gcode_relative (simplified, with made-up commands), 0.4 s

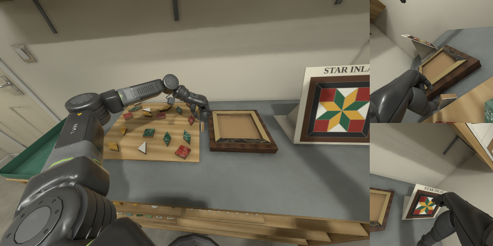R 600 -115 1228, -1 0 -100, 100 0 -1, 96, tips 15 -12 123, 21 106 124, 4 106 125, -13 107 122, -28 104 102. L 559 287 902, 12 -20 -97, -48 85 -23, 15, tips 15 -25 124, 15 -67 125, 6 -43 74, -10 -40 66, -22 -39 59. Base. Head 36 35. Camera 135 54 1291, 58 48 -66, 58 -81 -8

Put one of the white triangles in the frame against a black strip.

T2 G91 G1 X-0.8 Y2.8 Z-0.8 A0.0 B0.0 C0.0 S7.3
T2 M100 (thumb) 0.4 -3.0 0.3
T2 M100 (index) 0.3 1.4 0.8
T2 M100 (middle) -0.1 -0.1 1.6
T2 M100 (ring) 0.1 -0.1 1.7
